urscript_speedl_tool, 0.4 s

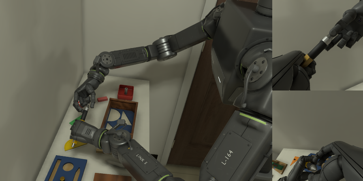R -111 527 620, 31 34 -89, -91 38 -18, 25, tips 12 21 104, 20 58 105, 5 59 105, -8 34 55, -18 33 47. L -141 602 584, -47 69 55, 82 57 0, 17, tips -12 -6 100, 17 -36 54, 5 -35 54, -9 -33 46, -18 -32 48. Base. Camera 1516, 7 57 82, 99 -12 0

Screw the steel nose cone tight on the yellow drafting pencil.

speedl(in_tool([0.005, -0.001, 0.000, 0.00, -1.09, -1.89]), a=5) # right
rq_move(173) # right
set_thumb([0.000, 0.000, 0.000]) # right
set_index([0.000, 0.000, 0.000]) # right
set_middle([0.000, 0.000, 0.000]) # right
set_ring([0.000, 0.000, 0.000]) # right
set_little([0.000, 0.000, 0.005]) # right
speedl(in_tool([0.000, 0.000, 0.000, 0.00, 0.00, 0.00]), a=5) # left
rq_move(195) # left
set_thumb([0.000, 0.000, 0.000]) # left
set_index([0.000, 0.000, 0.000]) # left
set_middle([0.000, 0.000, 0.000]) # left
set_ring([0.000, 0.000, 0.000]) # left
set_little([0.000, 0.000, 0.000]) # left
set_base([0.000, 0.000, 0.000])
